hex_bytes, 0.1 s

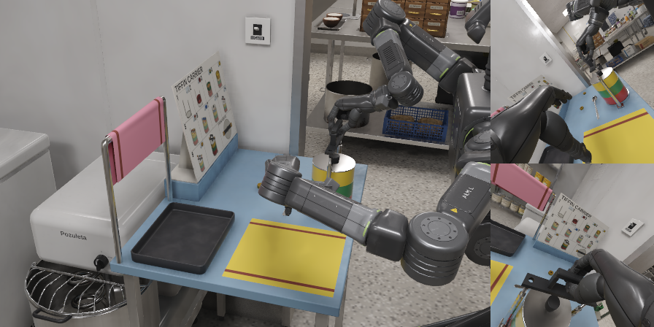R 250 580 1337, -34 93 10, -79 -34 51, 0, tips 16 44 122, 23 54 125, 5 49 123, -10 44 56, -22 42 51. L 104 614 1082, 6 86 50, -10 50 -86, 96, tips 15 12 123, 21 -106 124, 4 -106 125, -13 -107 122, -28 -104 102. Base. Camera 1642, 0 45 89, 100 0 0

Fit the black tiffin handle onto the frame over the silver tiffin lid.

7F97FA8177F68137F8FFF800800800800800800800800800800800800800800800800800800800800800000800800800800800800800800800800800800800800800800800800
